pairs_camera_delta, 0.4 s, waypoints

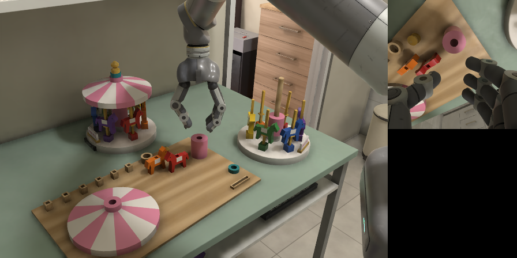R 14 -24 1017, 2 94 35, 100 -2 0, 37, tips 0 -31 176, 30 29 178, 0 29 178, -30 29 178. Base. Camera 635, 1 -87 -50

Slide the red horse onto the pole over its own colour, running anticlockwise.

position x=-21 y=+27 z=+5 rotation rx=+0.1 ry=+30.6 rz=+12.6 grip=+1 thumb thumb_x=+0 thumb_y=+0 thumb_z=+0 index index_x=+0 index_y=+1 index_z=+0 middle middle_x=+0 middle_y=+0 middle_z=+0 ring ring_x=+0 ring_y=+1 ring_z=+0
